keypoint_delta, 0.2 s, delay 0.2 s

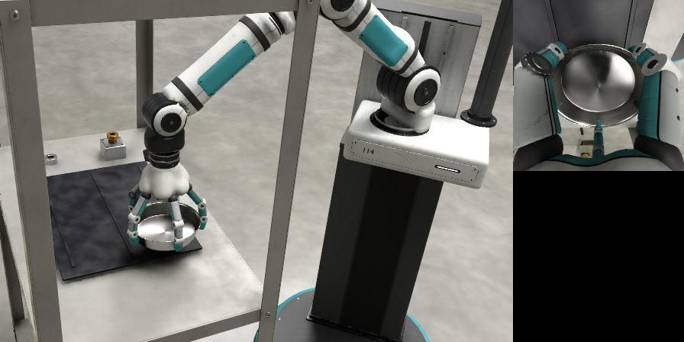R -124 774 1059, 2 100 -3, 89 -3 -45, 136, tips 0 -80 147, 70 -24 147, 44 59 147, -44 60 147, -71 -24 147. Camera 1698, 4 51 86, 100 -9 0

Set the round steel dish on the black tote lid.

R427498564522499511474502489t500513502i482503502m490484502r508484502l518504502
